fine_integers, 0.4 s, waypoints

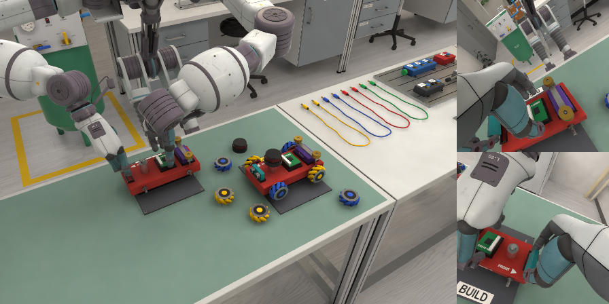R 559 -335 100, -10 22 -97, 99 -2 -11, 25, tips 21 25 153, 22 87 154, 9 56 79. L 567 -216 99, -1 1 -100, 100 -1 -1, 66, tips 21 -15 153, 34 -101 155, 9 -101 155. Base. Camera 1369 -455 780, -67 38 -64, 50 86 -1
55893,-33538,10018,-20892,-20256,-1186,2538,2098,2532,15306,2233,8666,15444,869,5553,7889,56703,-21566,9877,-22201,-22052,-64,6551,2123,-1502,15308,3356,-10118,15477,932,-10069,15461,0,0,0

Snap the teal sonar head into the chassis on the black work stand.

55869,-33526,10118,-20891,-20257,-1197,947,2431,6002,14322,2813,5272,14257,871,5555,7878,56804,-21460,8186,-22186,-22234,-38,6579,2131,-1538,15315,3362,-10139,15478,930,-10089,15465,7,9,0
